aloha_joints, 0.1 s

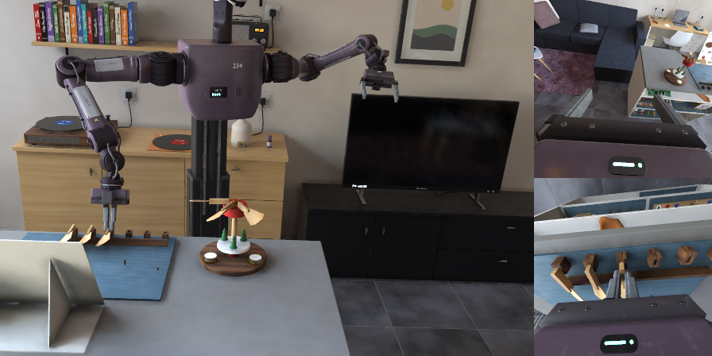R joints 76 92 -114 112 -35 -24 118, 382 -451 52, 34 -12 -93, 31 95 0, 7. L joints 104 139 -72 109 -75 41 -122, 274 551 420, 79 -30 -53, -32 -95 5, 110. Torso joints 893. Base. Camera 2029 -567 855, -87 34 -36, 34 94 5
[1.813, 2.422, -1.260, 1.896, -1.311, 0.714, -2.130, 1.00, 1.334, 1.610, -1.995, 1.951, -0.615, -0.412, 2.054, 0.06, 0.893, 0.000, 0.000, 0.000]

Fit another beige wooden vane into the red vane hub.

[1.813, 2.423, -1.259, 1.896, -1.312, 0.715, -2.132, 1.00, 1.364, 1.658, -1.941, 2.003, -0.702, -0.405, 2.063, 0.00, 0.893, 0.000, 0.000, 0.000]
